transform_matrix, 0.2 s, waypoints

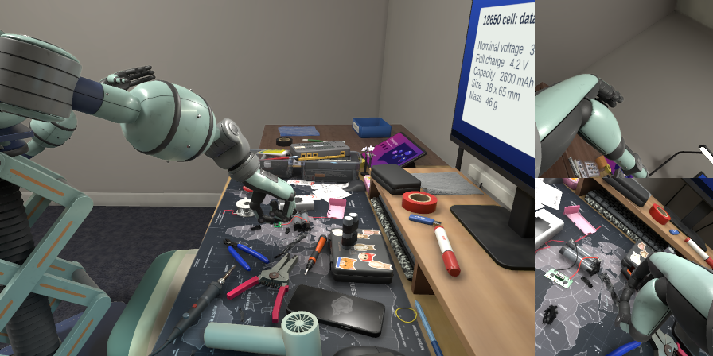R 405 -619 48, -1 1 -100, 75 -67 -1, 0, tips 17 38 107, 20 50 107, 6 44 64, -10 42 58. L 471 69 304, 37 -91 17, -89 -40 -20, 96, tips 15 12 123, 21 -106 124, 4 -106 125, -13 -107 122. Camera -92 -1129 433, 64 68 -36, 73 -69 -2
right matrix: 0.666 0.746 -0.008 0.405 0.746 -0.666 0.005 -0.619 -0.002 -0.009 -1.000 0.048; gripper: 0.000; thumb: 0.017 0.038 0.107; index: 0.020 0.050 0.107; middle: 0.006 0.044 0.064; ring: -0.010 0.042 0.058
left matrix: -0.253 -0.893 0.373 0.471 0.080 -0.404 -0.911 0.069 0.964 -0.200 0.173 0.304; gripper: 0.096; thumb: 0.015 0.012 0.123; index: 0.021 -0.106 0.124; middle: 0.004 -0.106 0.125; ring: -0.013 -0.107 0.122

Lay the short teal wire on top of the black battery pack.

right matrix: 0.769 0.639 -0.008 0.413 0.639 -0.769 0.007 -0.634 -0.002 -0.010 -1.000 0.084; thumb: 0.018 0.044 0.104; index: 0.020 0.047 0.105; ring: -0.010 0.041 0.058
left matrix: -0.254 -0.893 0.373 0.471 0.080 -0.404 -0.911 0.069 0.964 -0.201 0.174 0.304
